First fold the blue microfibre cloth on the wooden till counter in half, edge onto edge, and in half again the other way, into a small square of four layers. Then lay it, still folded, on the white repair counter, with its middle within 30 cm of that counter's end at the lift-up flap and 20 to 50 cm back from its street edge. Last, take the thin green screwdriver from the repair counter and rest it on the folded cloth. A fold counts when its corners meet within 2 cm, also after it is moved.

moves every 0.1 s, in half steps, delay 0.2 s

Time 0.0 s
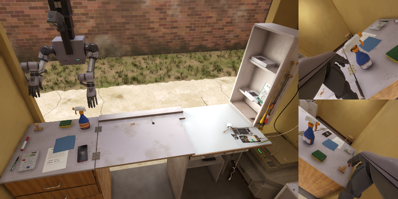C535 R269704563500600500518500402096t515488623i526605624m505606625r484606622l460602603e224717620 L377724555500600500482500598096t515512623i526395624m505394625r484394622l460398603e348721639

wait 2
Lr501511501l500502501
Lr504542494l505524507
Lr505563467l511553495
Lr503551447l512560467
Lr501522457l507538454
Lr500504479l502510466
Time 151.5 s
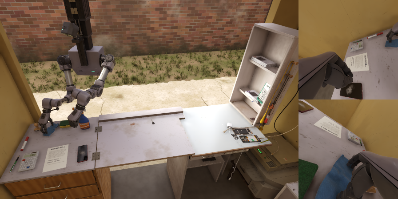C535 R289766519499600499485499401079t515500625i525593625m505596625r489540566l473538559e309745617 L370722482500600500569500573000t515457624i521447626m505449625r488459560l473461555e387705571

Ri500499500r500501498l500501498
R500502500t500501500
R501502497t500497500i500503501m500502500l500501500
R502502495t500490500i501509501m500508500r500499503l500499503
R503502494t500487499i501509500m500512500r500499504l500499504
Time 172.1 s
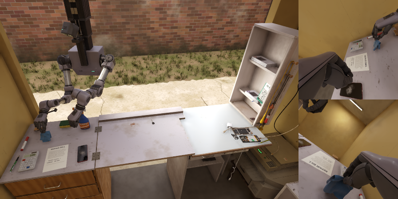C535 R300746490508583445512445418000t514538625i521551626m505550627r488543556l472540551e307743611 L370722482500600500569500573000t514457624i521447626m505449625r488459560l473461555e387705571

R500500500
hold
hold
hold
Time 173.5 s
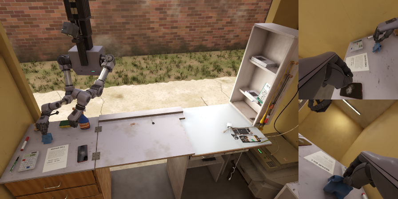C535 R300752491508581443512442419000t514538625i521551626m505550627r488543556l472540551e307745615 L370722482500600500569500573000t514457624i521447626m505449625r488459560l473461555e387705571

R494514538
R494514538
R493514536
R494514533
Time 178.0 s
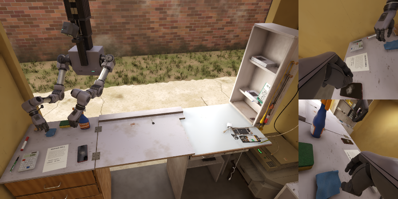C535 R295752501504600495579494440028t515525624i522569625m505568625r489540566l473538559e288730592 L370722482500600500569500573000t514457624i521448626m505449625r488459560l473461555e387705571

hold
R501500497501498502500
hold
hold
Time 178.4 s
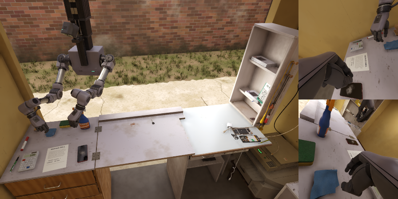C535 R295751498500600500586500448028t515525624i522569625m505568625r489540566l473538559e289722584 L370722482500600500569500573000t514457624i521448626m505449625r488459560l473461555e387705571

hold
Rt500496501i500505501m500502500r500500501
Rt499485503i501516503m500512502r500498513l500498506
Rt500472501i503529501m500525502r500507537l500501527
Rt500469498i503529498m500532500r497544553l496525546
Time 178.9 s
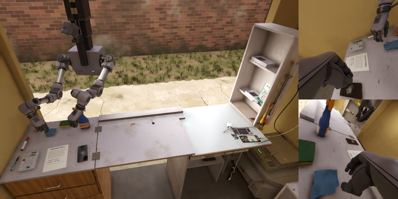C535 R295751498500600500586500448032t515523625i523572626m505570625r489540567l473538559e289722584 L370722482500600500569500573000t514457624i521448626m505449625r488459560l473461555e387705571

Rt500477496i502520496m500526498r495561541l489557539
Rt500488497r496552517l488559517
Rr498524501 Li500502499
Rr499513498l497515494
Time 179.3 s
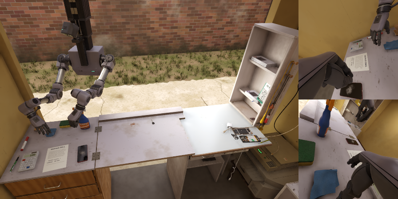C535 R295751498500600500586500448096t515489623i526604625m505605626r485593624l464586609e289722584 L370722482500600500569500573000t514457624i521448626m505449625r488459560l473461555e387705571

Rl499507497
hold
hold
hold
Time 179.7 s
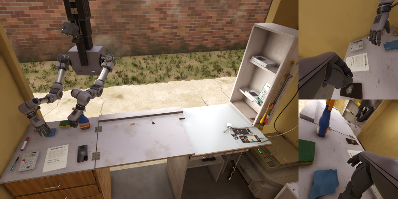C535 R295751498500600500586500448096t515488623i526605624m505606625r484606622l461600604e289722584 L370722482500600500569500573000t514457624i521447626m505449625r488459560l473461555e387705571

R502502503500506500500t500506501i499494501m500499500r500499500l500499500
R504504507501514497500t500507501i499493501m500495500r500495500l501497502
R506508510503524496500t500506501
R504508511503530496500m500495500r500496500
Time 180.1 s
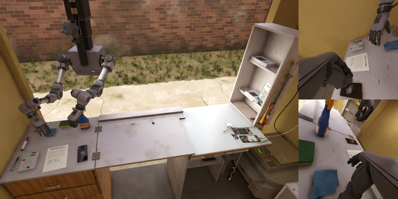C535 R296751499501600500583500444095t515493624i525600625m505605625r484604622l461601604e289723585 L370722482500600500569500573000t514457624i521447626m505449625r488459560l473461555e387705571

R505510513501534497500m500496500r500496500l501497502 Li500503499
R506512515501536497500r500497500
R508512514502536495500
R507512512502534495500
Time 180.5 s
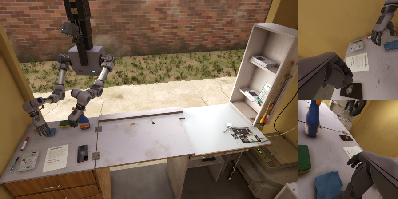C535 R297753501503600501568499426089t515495624i525598625m505599625r485599622l461597606e292730592 L370722482500600500569500573000t514457624i521447626m505449625r488459560l473461555e387705571

R505510513503534496500
R506512515503536496500
R508512514503536496500
R506512515503536496500
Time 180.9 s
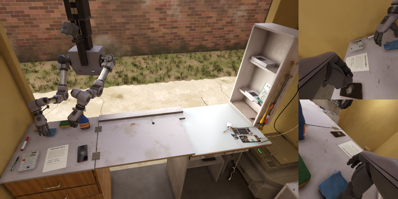C535 R298756504507600501547498412088t515495624i525598625m505599625r485598622l461597606e296735598 L370722482500600500569500573000t514457624i521447626m505449625r488459560l473461555e387705571

R508510514503534496500
R505510513503532496500
R505508509501524497500
R503504505499516498500
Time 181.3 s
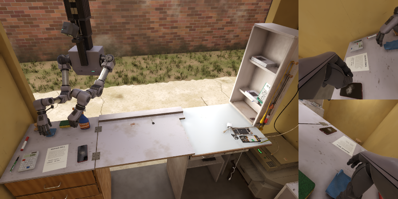C535 R300758507510599501526498404088t515495624i525598625m505599625r485598622l461597606e301738602 L370722482500600500569500573000t514457624i521447626m505449625r488459560l473461555e387705571

R502502503500508500500
hold
hold
R500500500500500500500
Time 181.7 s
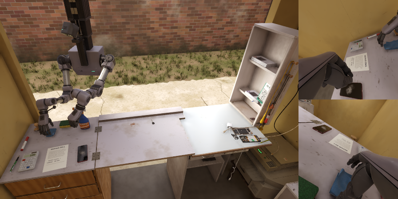C535 R300758508511599500516498401088t515495624i525598625m505599625r485598622l461597606e305740605 L370722482500600500569500573000t514457624i521447626m505449625r488459560l473461555e387705571

R500504500
R500516500
R500528500
R499530503
R498524501
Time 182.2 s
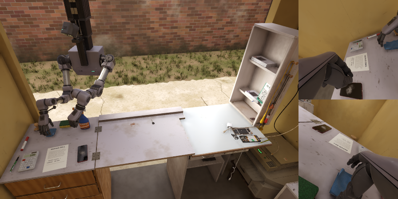C535 R300760508511599500516498401088t515495624i525598625m505599625r485598622l461597606e305740605 L370722482500600500569500573000t514457624i521447626m505449625r488459560l473461555e387705571

R500518500
R500514500
R500508500
R500504500
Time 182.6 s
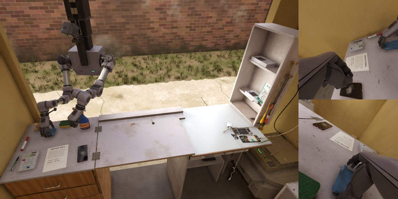C535 R300765508511599500516498401088t515495624i525598625m505599625r485598622l461597606e304741607 L370722482500600500569500573000t514457624i521447626m505449625r488459560l473461555e387705571

hold
hold
R499500503t500502500i500498500m500498500r500499500l500501500
Rt500504501i500497501m500499500r500496500l500498501
R498500505t500510501i500495501m500497500l501496502
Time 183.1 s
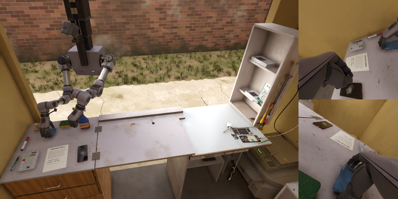C535 R300766508511599500516498401088t515495624i525598625m505599625r485598622l461597606e304741607 L370722482500600500569500573000t514457624i521447626m505449625r488459560l473461555e387705571

Rt500512501i500493501m500497500r500495500l501495502
R498500505t500515501i499492501m500496500r500496500l501496502
R500500504t501515500i499492500m500495500r500495500l501496501
R500502504t501512499i500493500m500495500r500496500l501496501
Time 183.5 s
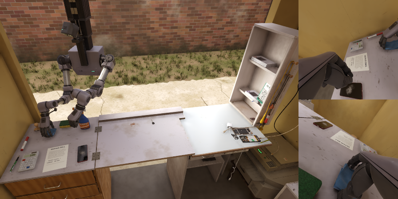C535 R300766509511599500516498401070t515507625i524590626m505595625r485593622l462592608e304742608 L370722482500600500569500573000t514457624i521447626m505449625r488459560l473461555e387705571

R500502504t500509499i500494499m500495500r500495500l501496501
R498502505t500509498i499492499m500491500r501494500l501497500
R498500505t500506499r501493500l500499499
R498500505t500500499i500498500r500496500l500500499
